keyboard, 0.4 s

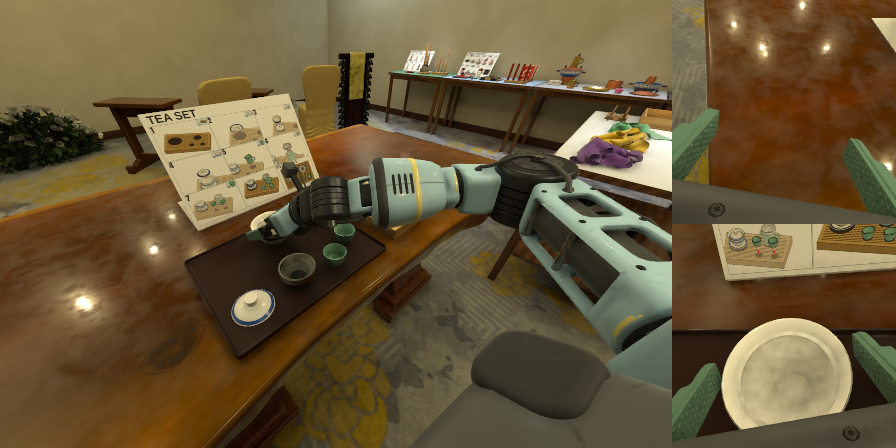R -153 342 450, -69 57 45, 55 0 84, 110. L -510 229 54, -32 60 73, 93 4 37, 105. Base. Head -33 38. Camera 1166, 0 61 79, 100 0 0

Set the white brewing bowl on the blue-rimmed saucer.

R> a2 f3 w2
